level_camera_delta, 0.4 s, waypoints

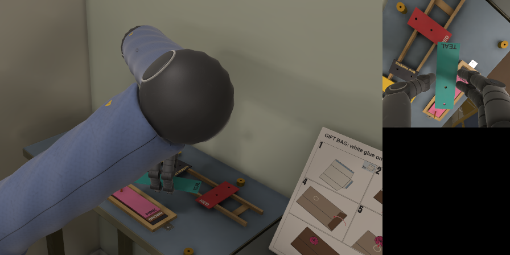R -28 696 1004, 2 100 0, -21 0 -98, 46, tips 0 -35 176, 15 35 178, -15 34 178. Base. Camera 775, 2 48 87, 100 -4 0

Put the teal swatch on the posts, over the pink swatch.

R432503509501543501498t500501500i500499501m500499500 B500500500
